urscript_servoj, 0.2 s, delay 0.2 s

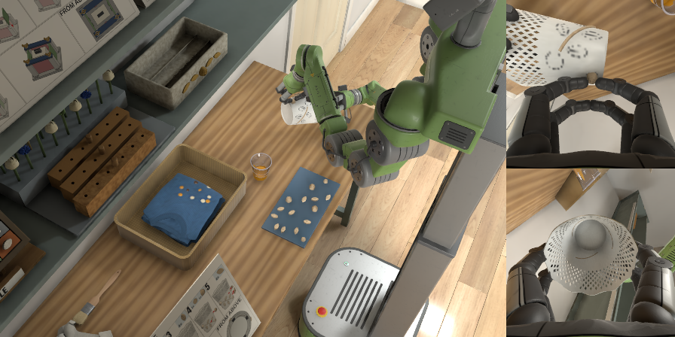R joints 50 -4 24 39 140 -135 -122, 437 -246 161, 57 81 14, -70 40 59, 112, tips 18 -65 147, 18 64 147, -18 64 147, -18 -62 147. L joints -42 17 29 70 38 -118 -44, 511 -177 230, 26 -20 -94, 57 82 -1, 8, tips 18 13 131, 18 -11 132, -18 -6 130, -18 6 130. Torso joints 838. Base. Camera -22 1138 1606, 28 -55 -78, -87 -49 3
servoj([0.8683, -0.0643, 0.4229, 0.6889, 2.4501, -2.3644, -2.1256]) # right
rq_move(28) # right
set_thumb([0.018, -0.065, 0.147]) # right
set_index([0.018, 0.064, 0.147]) # right
set_middle([-0.018, 0.064, 0.147]) # right
set_ring([-0.018, -0.062, 0.147]) # right
servoj([-0.7269, 0.2948, 0.4976, 1.2179, 0.6653, -2.0575, -0.7660]) # left
rq_move(238) # left
set_thumb([0.018, 0.013, 0.131]) # left
set_index([0.018, -0.011, 0.132]) # left
set_middle([-0.018, -0.006, 0.130]) # left
set_ring([-0.018, 0.006, 0.130]) # left
set_torso([0.838])
set_base([0.000, 0.000, 0.0000])

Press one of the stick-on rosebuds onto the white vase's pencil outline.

servoj([0.8680, -0.0632, 0.4219, 0.6872, 2.4537, -2.3662, -2.1254]) # right
rq_move(59) # right
set_thumb([0.017, -0.035, 0.150]) # right
set_index([0.019, 0.021, 0.148]) # right
set_middle([-0.017, 0.025, 0.148]) # right
set_ring([-0.017, -0.026, 0.148]) # right
servoj([-0.7268, 0.2959, 0.4992, 1.2173, 0.6669, -2.0603, -0.7648]) # left
rq_move(240) # left
set_thumb([0.018, 0.014, 0.131]) # left
set_base([0.000, 0.000, 0.0001])
